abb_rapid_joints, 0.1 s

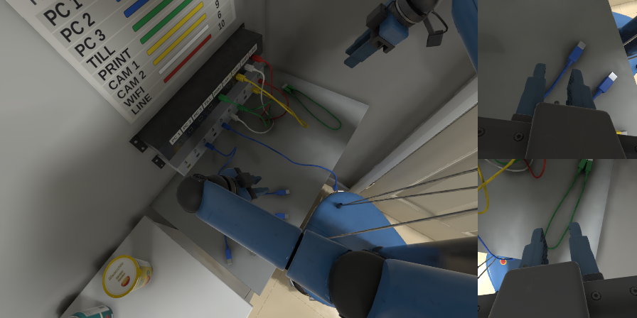R joints 20 -17 140 18 -99 -32, 384 -257 1041, 46 15 -87, 31 -95 0, 28. L joints 4 11 77 35 -107 -116, 431 120 879, -29 -57 -77, -90 44 1, 28. Torso joints 789. Base. Camera 308 269 1464, 34 -29 -90, -81 -57 -13
T_ROB_R: MoveAbsJ [20.3,-17.5,140.3,17.5,-98.7,-31.8], vmax, fine, tool0;
T_ROB_R: g_MoveTo 28.2;
T_ROB_L: MoveAbsJ [4.3,10.6,76.6,34.7,-107.3,-115.8], vmax, fine, tool0;
T_ROB_L: g_MoveTo 27.8;
Set_torso [788.7];
Set_base [0.0,0.0,0.0];

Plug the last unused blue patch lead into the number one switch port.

T_ROB_L: MoveAbsJ [-1.1,10.3,78.0,26.8,-108.8,-125.8], vmax, fine, tool0;
Set_base [-0.1,0.0,0.0];
